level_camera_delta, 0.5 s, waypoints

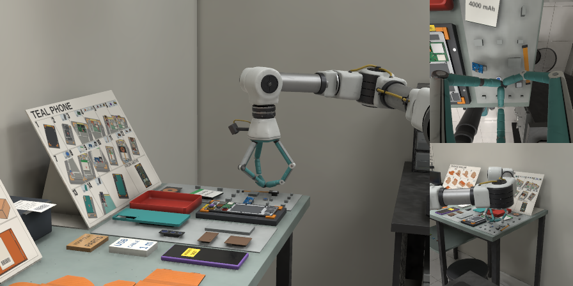R 130 462 1671, 2 100 -1, 76 -1 65, 7, tips 0 -8 166, 10 5 167, -10 4 167. Base. Camera 476, 0 19 98, 100 0 0

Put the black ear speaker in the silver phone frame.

R487500513496373500493t500501500i493498496m507499496 B500500500
